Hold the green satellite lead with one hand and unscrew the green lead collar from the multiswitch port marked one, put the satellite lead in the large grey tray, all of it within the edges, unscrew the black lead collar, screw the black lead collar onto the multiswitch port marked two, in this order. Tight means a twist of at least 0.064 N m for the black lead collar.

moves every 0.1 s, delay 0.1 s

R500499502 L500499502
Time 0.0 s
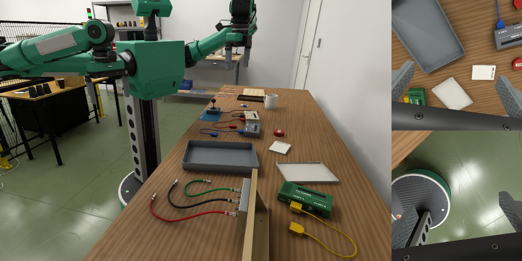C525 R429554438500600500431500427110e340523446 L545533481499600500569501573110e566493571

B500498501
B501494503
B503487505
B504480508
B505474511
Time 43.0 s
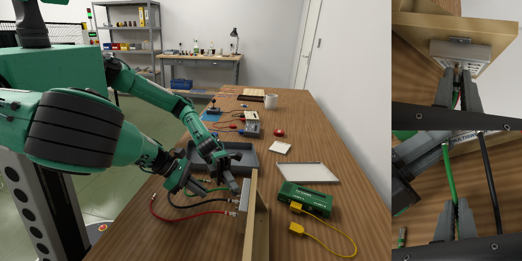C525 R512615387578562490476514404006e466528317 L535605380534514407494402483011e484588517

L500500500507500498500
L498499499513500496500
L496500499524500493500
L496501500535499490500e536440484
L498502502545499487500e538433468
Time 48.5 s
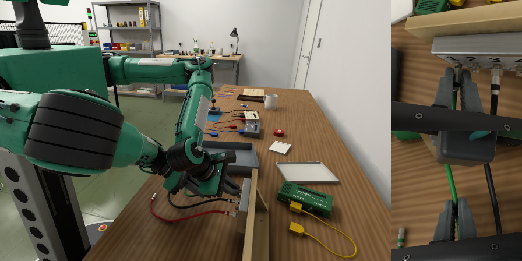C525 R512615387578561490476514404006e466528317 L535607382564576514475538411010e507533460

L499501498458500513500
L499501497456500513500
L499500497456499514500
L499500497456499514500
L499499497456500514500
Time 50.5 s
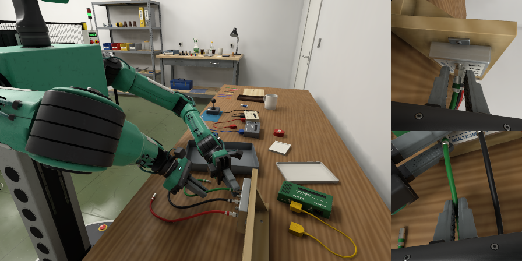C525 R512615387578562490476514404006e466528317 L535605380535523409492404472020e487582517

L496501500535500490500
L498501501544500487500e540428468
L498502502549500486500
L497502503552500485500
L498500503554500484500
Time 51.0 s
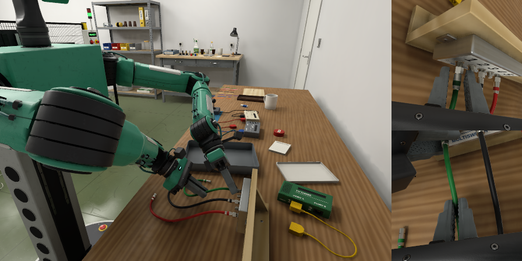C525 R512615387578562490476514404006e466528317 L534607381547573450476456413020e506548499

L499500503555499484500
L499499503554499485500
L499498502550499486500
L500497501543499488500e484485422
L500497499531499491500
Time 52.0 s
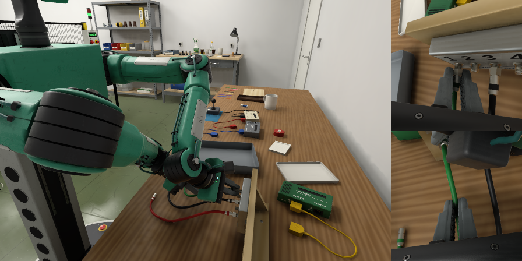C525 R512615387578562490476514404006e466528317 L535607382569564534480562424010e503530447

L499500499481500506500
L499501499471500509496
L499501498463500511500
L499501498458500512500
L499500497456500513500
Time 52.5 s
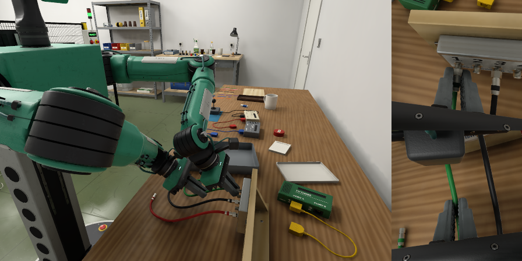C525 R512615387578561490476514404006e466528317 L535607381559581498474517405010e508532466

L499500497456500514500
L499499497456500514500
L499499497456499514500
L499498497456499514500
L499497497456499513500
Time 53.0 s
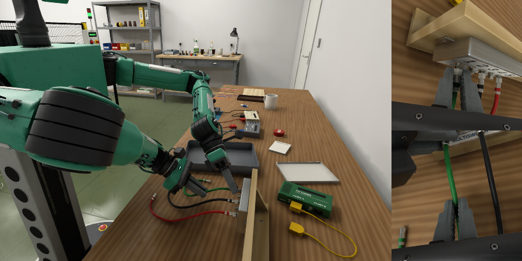C525 R512615388578561490476514404006e466528317 L535606380541562434479436426010e504553504

L499497498460499512500
L500497499466500511500
L500498500475500508500
L500498500485499505510
L500499500494499503507
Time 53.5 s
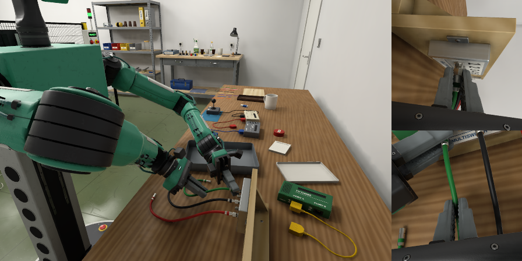C525 R512615387578562490476514404006e466528317 L535605380534516407493402481010e485586517

L500499500500500501500
L500500500505500499500
L499500500510499497500
L497500499519500494500
L496500500528500492500
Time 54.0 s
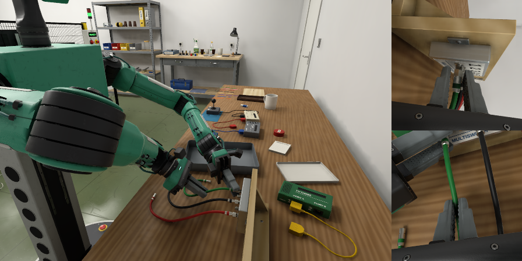C525 R512615387578562490476514404006e466528317 L535606380535524409492405471017e487583517

L497501501536500489500e537434478
L497502502542500488500
L499501502541500488500
L501500501536500490500
L501500501526499493500
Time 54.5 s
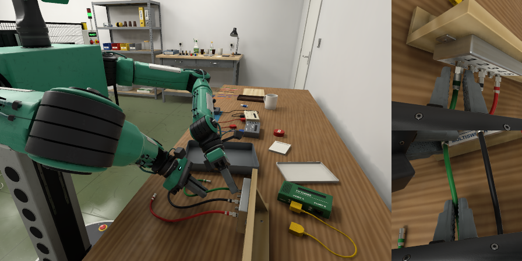C525 R512615387578562490476514404006e466528317 L534607381544568442477446419017e504552505

L501499500517499496492
L500500500508500498500
L499499499501500500500
L499500500496500501496
L499500500492500502500
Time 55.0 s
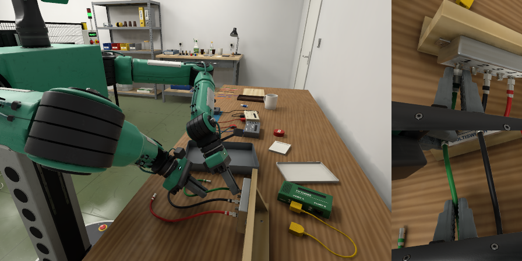C525 R512615387578561490476514404006e466528317 L535606380548576457475465410010e507542494

L499499500486500505496
L499499499480500507500
L499499499476500507500
R499499500 L499499499476500507500
L499498499481500505500
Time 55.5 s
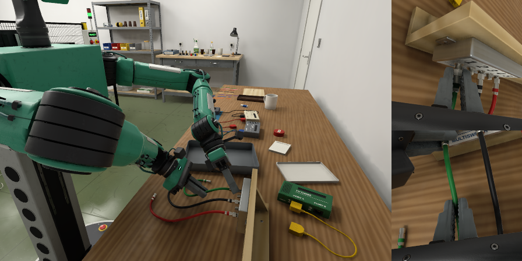C525 R512615387578562490476514404006e466528317 L535606380541560431480432429010e502556508

L499499500488500503500
R497499500 L497499500494500502500
R495499501 L496499500
L496499501
hold
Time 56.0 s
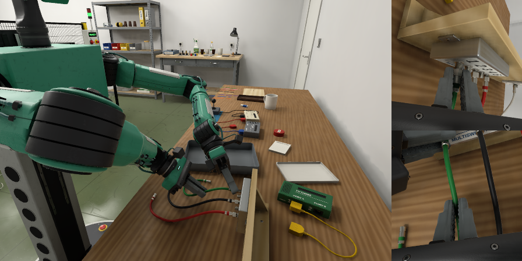C525 R511615388578561490476514404006e466528317 L534606380539553425483424438010e499561512

hold
L499499499
hold
hold
hold
L499499499
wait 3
R497500500500500500520 L497499500
R495500501 L495499501
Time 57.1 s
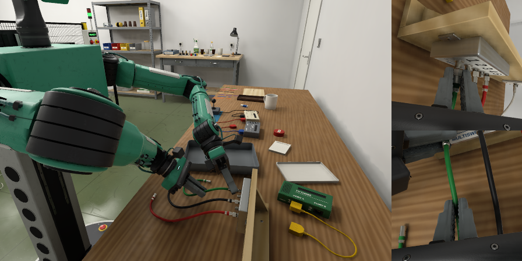C525 R511615388578561490476514404006e466528317 L534606380539553425483424438010e499561512

R494499501 L493499501
R493498501 L493499501
R492496501500500503500 L495499501
R489493500501500506500 L496498501
R482488495502500511500 L497493501501500499500
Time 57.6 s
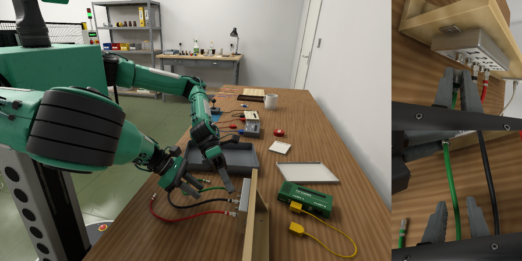C525 R507614388575565490476513404026e466527316 L532606381539553425483424438010e499562513

R473484489502501516500 L499485501504500498500
R465482479503501519500 L500471504508499496500
R460483471503500519500 L501459509511498495500
R460484465503500518500 L502452516514498494500
R462486462502500517500e461475460 L503450523516499494500
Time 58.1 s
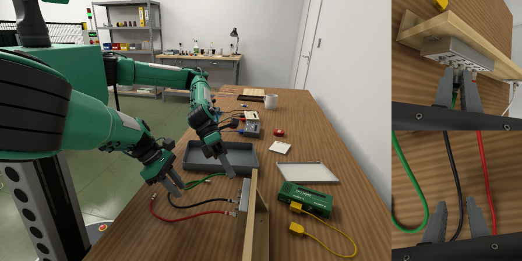C525 R489605376551586493472509404026e453513299 L532590385545561434479436426010e502546513

R464489460502500515500e458479462 L505452532517499494500
R465491459502501513500 L506456539518499494500
R466492457501501512500 L507461545519499495500
R466492456501500512500e445501461 L508466549519499496500
R467493456501500512500e440514459 L509472553520500496500
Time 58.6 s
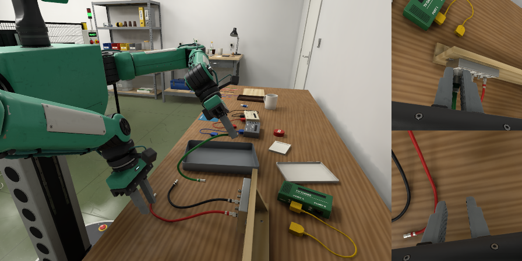C525 R473601356531595495470505405026e434506282 L535569403551573455475462411010e500525519

R468494456501501511500e437524461 L509477556521500496500
R469495456501501510500e438521470 L509482558522500497500
R471495457501500509500e440514478 L510488559522500497500
R475496463500500508500e450519484 L510495553514500498500
R480497470500500506500e459520489 L508500543
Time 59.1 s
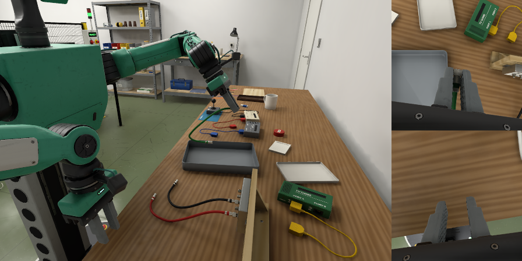C525 R456597331512599498469502405026e395517262 L540560435556581484473500404010e489512535

R486499480500501504500 L506503529
R492498488 L504503517
R496499494499500501500 L502502508501500500500
hold
hold
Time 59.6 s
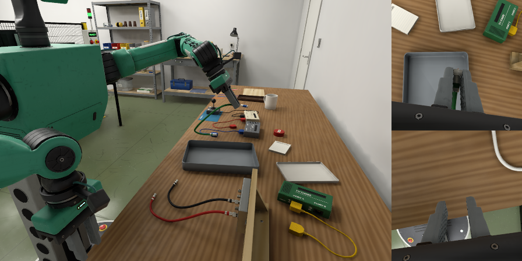C525 R452597325509600498469501405026e386521260 L542561444556581485473501404010e485515541

R499499500
hold
hold
L499499501
hold
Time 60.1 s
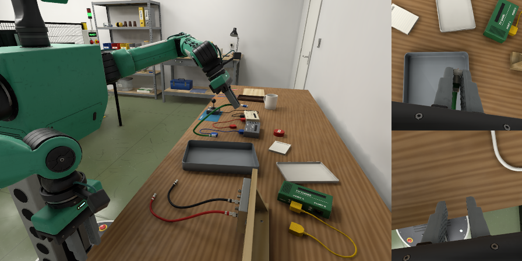C525 R452597325508600498469500405026e386521260 L542561444556581485473501404010e485515541

hold
hold
hold
L499499501
hold
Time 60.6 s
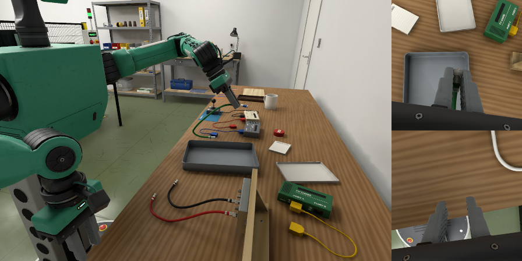C525 R452597325508600498469500405026e386521260 L542561444556581485473501404010e485515541

hold
hold
hold
Re501505500 L499503500500500501500e500505498
L499509500e502508497
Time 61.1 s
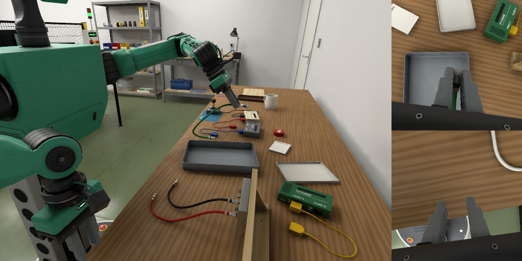C525 R452597325509600498469500405026e386521260 L542562444556582485473501404010e485516541

L500519500501500502500
R500498500500500500500 L501527500501500503500
L503536500501500504500
L505540499501500505500
L506541498501500505500
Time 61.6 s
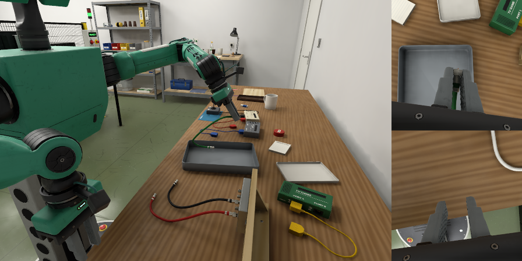C525 R453597325508600498469500405026e386522260 L544578444550585487473501404010e488522539

L507541498501500505500e510512488
L507541498502500505500
L509540497502500505500
L510539497501500505500
L510538498501500505500
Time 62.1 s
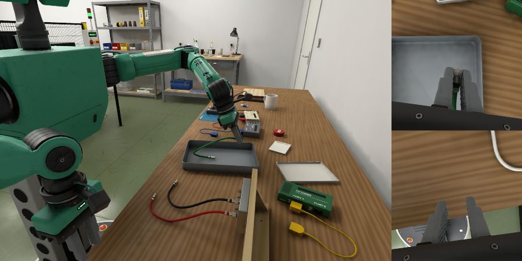C525 R453597325508600498469500405026e386522260 L549600442541590489474501404010e493530532

L508535498501500505500
L507532498502500505500
L506527498502500505500e508510485
L504523500501500504500e507507487
L502518500501500504500
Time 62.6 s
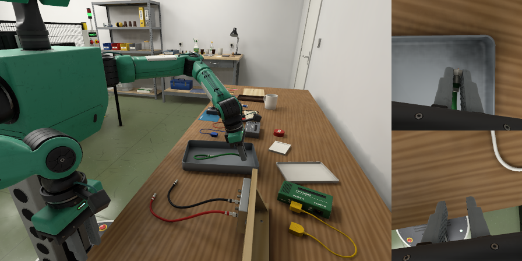C525 R453597325508600498469500405026e386522260 L553617441532594492474501404010e497536525

L501514501501500503500
R499499501 L499509500501500502500
L499505501500500501500
L499502501
hold
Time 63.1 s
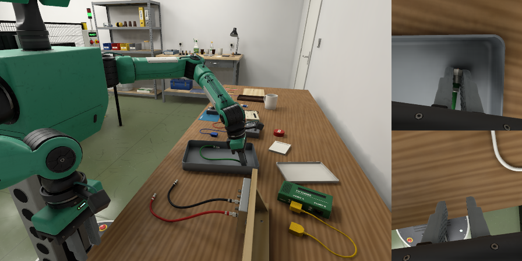C525 R452597325508600498469500405026e386522260 L553622441529595493474501404010e498538523

hold
hold
L499499500500500500511
hold
hold
hold
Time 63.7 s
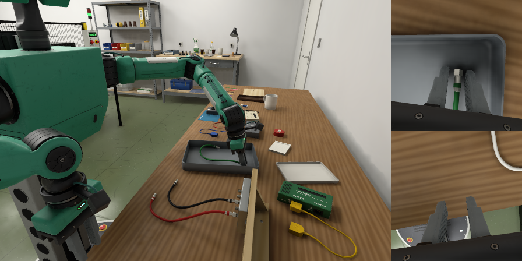C525 R452597325508600498469500405026e386522260 L553622441529595493474500404021e498538523

L499494501
L498487501501500499500
L497474501502500498500
L494459502503501496500
L489447500504501494500e497475504
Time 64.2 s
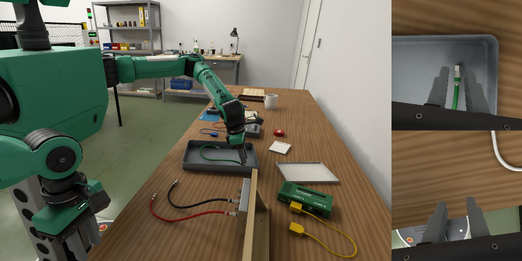C525 R453597325508600498469500405026e386522260 L552612441532595495473504404021e497533525

L484443496505501493500e498471500
L479448486507502493500e503472488
L473458474508502492500e508474476
L470470462507501492497
L470482453507501492500
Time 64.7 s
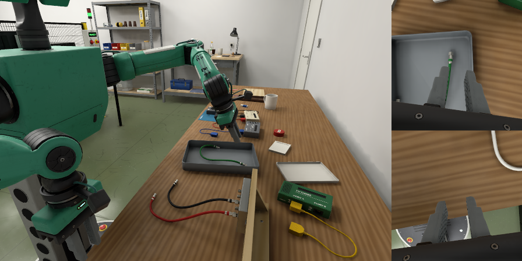C525 R452597325508600498469500405026e386522260 L540588431545589505472519406018e500519517

L472492448507501493500
L474498446506501494500
L476502446505501495500e510496432
L478504445505501495500
L481506445505501495500
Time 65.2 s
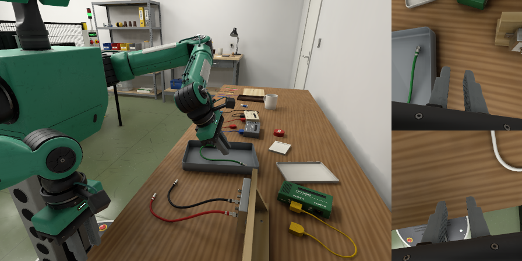C525 R453597325508600498469500405026e386522260 L528587401554583514473533410018e507516482

L483509445504501495500
L486511446504501494500
L489513448505501494500
L494514456505501494500e485511443
L501515467505501494500
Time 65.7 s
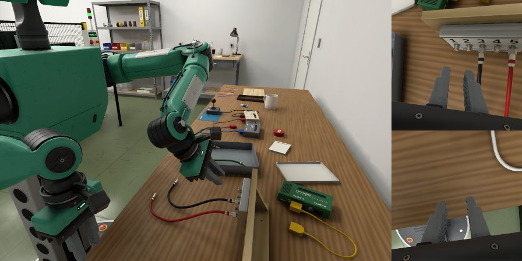C525 R452597325508600498469500405026e386522260 L522594373562575521476544414018e502521447

L505514480505501495500
L507510493503501497500
L506506500501501498500
hold
hold
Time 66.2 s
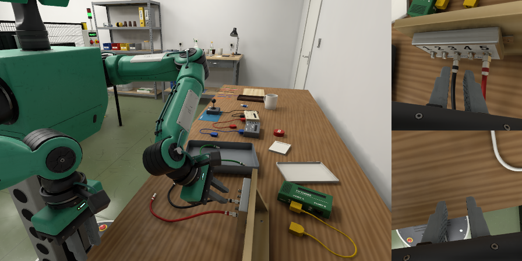C525 R453597325508600498469500405026e386522260 L525599367566571525478550417018e500525439

hold
L503502503
L507506505
L510510506
L512512506
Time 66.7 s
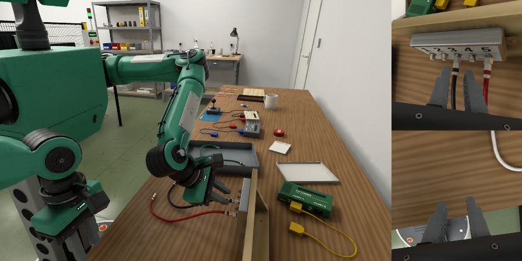C525 R452597325508600498469500405026e386522260 L527601368566571525477550417018e500526439

L512512506
L510510505
L507507504
L504503503
L501501502
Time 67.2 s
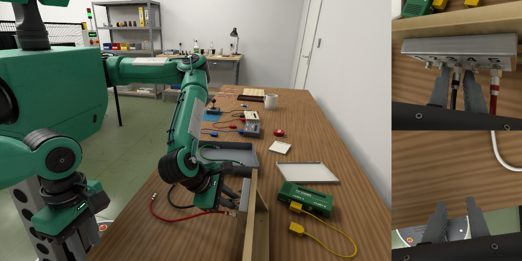C525 R452597325508600498469500405026e386522260 L532607370566571525478550417018e501530441

hold
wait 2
L499499501500500500492
hold
hold
L499499501500500500496
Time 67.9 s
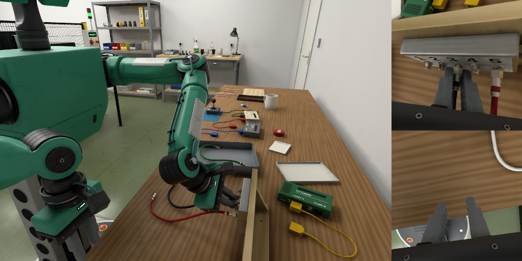C525 R452597325508600498469500405026e386522260 L532607370566570525478550417011e501530441

hold
L499499501500500500496
L499499501497500501500
L499499501493500502500
L499500501487500504500
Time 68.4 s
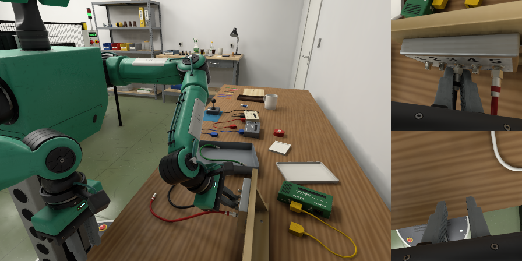C525 R452597325508600498469500405026e386522260 L532607370566572523477548415010e502530443

L499500500479500506500
L499500500473500508500
L499500499468500509500e513511551
L499499499466500510500
L499499499466500511500
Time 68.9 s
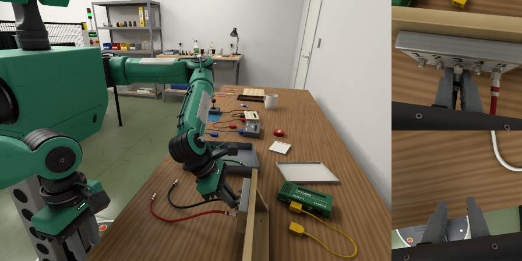C525 R452597325508600498469500405026e386522260 L532607369558581491474509404010e507533462

L499498499466500511500
L499498500465500510500
L499498500465499510500
L499498500466499511500
L499497500466500511500
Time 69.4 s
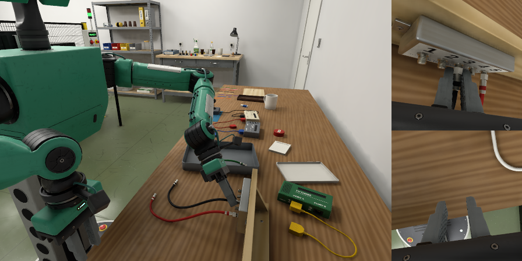C525 R452597325508600498469500405026e385522260 L532607368542564436478439424010e505556496

L499497500465500511500
L500497501467500510500
L500497501471500509500
L500498502478499507500
L500498502486499505500
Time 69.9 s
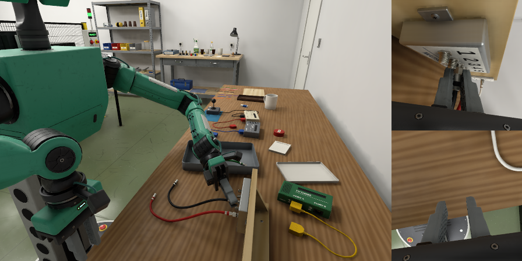C525 R452597325508600498469500405026e385522260 L532605368534523409491404473010e489588508

L500499503492500503500
hold
hold
L500499502501499500510
L500499502502499499500
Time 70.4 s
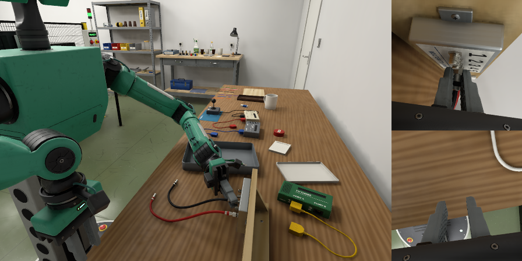C525 R452597325508600498469500405026e386522260 L532605368534515407494402483010e486592508

L500500502507500498500
L499500502513500496500
L498501502524499493500e529453493
L497501503535499489500e536436482
L496502503544500486500e537426464
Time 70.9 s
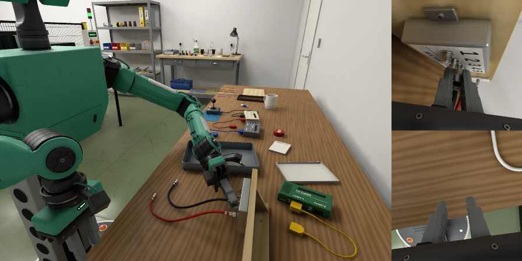C525 R453597325508600498469500405026e386522260 L532606368536537415488411456020e498572505

L497502503551500485500e532423445
L499502504554500484500
L500500505555500484500
L500499506555499484500
L500498505554499484500
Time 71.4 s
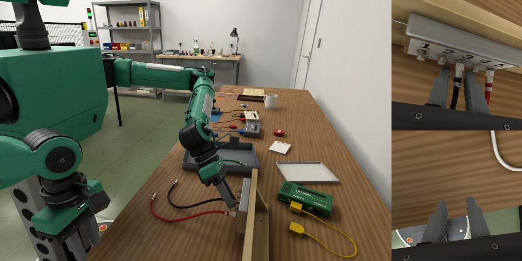C525 R452597325508600498469500405026e386522260 L531607370553581475473488404020e508538468

L500497504549499486500
L501496502542499488500
L502496501530499491500
L502497500518500494492
hold
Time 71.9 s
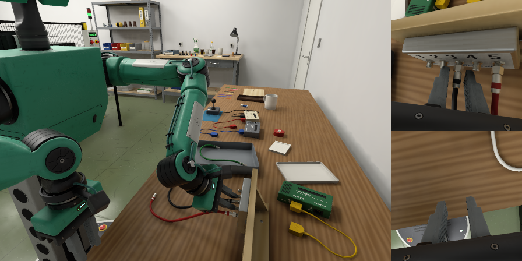C525 R452597325508600498469500405026e386522260 L532607371568565533479561424020e499533436

L500500501500500499500
L500500501494500501495
L500500500489500503500e506497513
L499500500480500506500
L499501499471500509500
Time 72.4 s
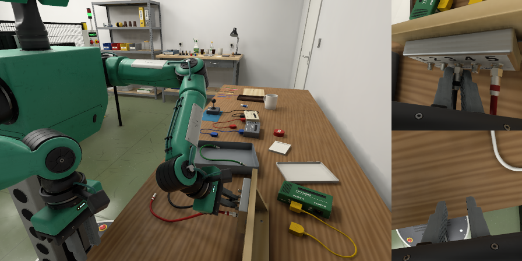C525 R452597325508600498469500405026e386522260 L532607371568567530479557421011e500532439

L499501499462500512496
L499501498457500513500
L499500498456500513500
L499499498456500513500
L499499498456499514500
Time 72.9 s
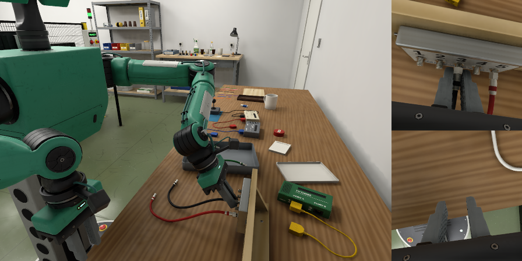C525 R452597325508600498469500405026e386522260 L532607369552580469473480406010e508544480

L499498498456499514500
L499498498456500514500
L500497498457500514500
L500496499461500512500
L500497500466499511500
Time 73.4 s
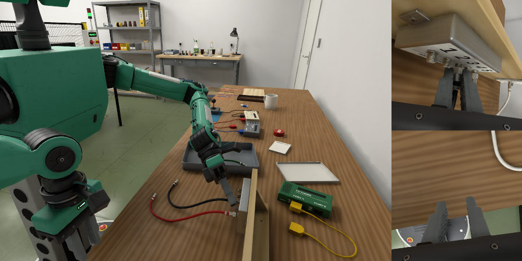C525 R452597325508600498469500405026e385522260 L532606368536540416486413452010e496577506

L500497501476499508500
L500498501486500505510
L500499501494500502500
L500499501500499500500
L499500501507499498500
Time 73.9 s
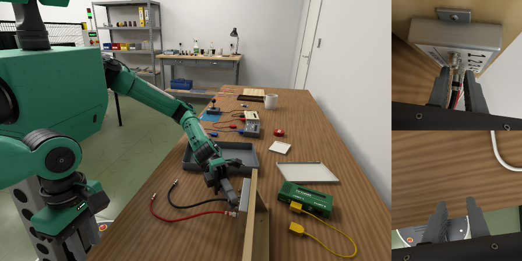C525 R452597325508600498469500405026e386522260 L532605368534515407494402482020e486592508

L498500501513500496500
L497500501524500493500
L497502502535500490500e539430481
L498502503545500487500e538423464
L497503504551500485500
